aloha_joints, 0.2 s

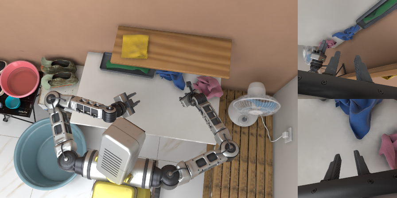R joints 78 61 -89 95 -90 52 -13, 528 -256 863, 35 34 -87, 71 -70 1, 31. L joints 89 32 -77 133 50 -81 38, 414 -2 1045, 67 -40 -63, 72 55 42, 35. Torso joints 372. Base. Camera -19 -168 2320, 32 7 -94, 16 -99 -2
[1.557, 0.558, -1.349, 2.322, 0.872, -1.416, 0.661, 0.31, 1.367, 1.057, -1.561, 1.652, -1.579, 0.913, -0.235, 0.29, 0.372, 0.000, 0.000, 0.000]

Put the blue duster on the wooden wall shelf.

[1.442, 0.606, -1.342, 2.367, 0.785, -1.318, 0.753, 0.31, 1.354, 0.981, -1.546, 1.521, -1.510, 0.936, -0.388, 0.28, 0.372, 0.000, 0.000, 0.000]
